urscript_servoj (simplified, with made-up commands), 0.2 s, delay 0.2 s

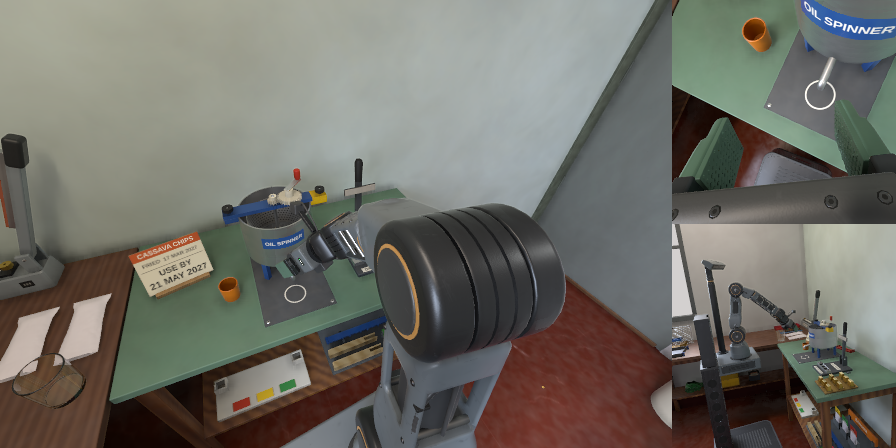R joints 12 0 133 66 31 88, 470 1 251, 58 36 -73, 46 -89 -7, 80. Torso joints 580. Base. Head -27 40. Camera 15 128 749, 68 -35 -64, -45 -89 0
servoj([0.2165, -0.0044, 2.3140, 1.1574, 0.5457, 1.5318])
rq_move(38)
set_torso([0.580])
set_base([0.000, 0.000, 0.0000])
set_head([-0.4713, 0.6989])

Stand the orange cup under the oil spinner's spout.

servoj([0.0549, 0.2709, 2.1603, 1.4131, 0.4706, 1.3032])
set_base([0.000, 0.000, 0.0002])
